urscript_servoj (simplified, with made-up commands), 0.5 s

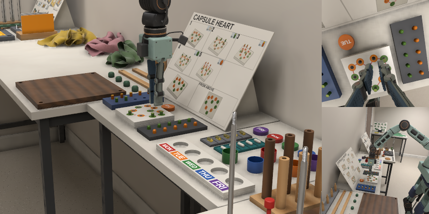R joints 21 56 19 87 -24 42 14, 585 -79 67, 0 -1 -100, -8 -100 1, 16. Torso joints 437. Base. Camera -197 -1340 535, 51 80 -32, 84 -54 0
servoj([0.3634, 0.9714, 0.3328, 1.5130, -0.4273, 0.7250, 0.2400])
rq_move(225)
set_torso([0.437])
set_base([0.000, 0.000, 0.0000])

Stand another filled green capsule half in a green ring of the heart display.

servoj([0.1519, 0.9389, 0.3067, 1.5714, -0.4025, 0.6926, 0.4326])
